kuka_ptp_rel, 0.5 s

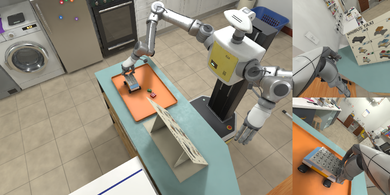R joints 90 78 -100 118 52 -54 78, 675 -318 84, 4 -5 -100, 100 -4 4, 6, tips 17 34 120, 19 67 120, 7 47 73, -11 43 65. L joints 52 131 -32 139 97 -66 67, 422 461 289, 0 -1 -100, -91 -42 0, 104, tips 9 10 133, 25 -112 135, 6 -113 135, -11 -113 131. Torso joints 608. Base. Camera 977 633 1089, -25 -55 -79, -88 47 -5

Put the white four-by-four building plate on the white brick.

R: PTP_REL {A1 2.29, A2 0.93, A3 1.20, A4 -0.07, A5 5.83, A6 -0.75, A7 -3.08}
R: GRIP(2.4)
R: SET_thumb({thumb_x -0.7, thumb_y -9.9, thumb_z 3.3})
R: SET_index({index_x -1.7, index_y 9.8, index_z 4.6})
R: SET_middle({middle_x 0.0, middle_y 0.4, middle_z 3.0})
R: SET_ring({ring_x 0.0, ring_y 0.2, ring_z 3.0})
L: PTP_REL {A1 0.55, A2 0.85, A3 -0.81, A4 0.37, A5 0.23, A6 0.75, A7 -0.26}
SET_torso({t1 0.9})
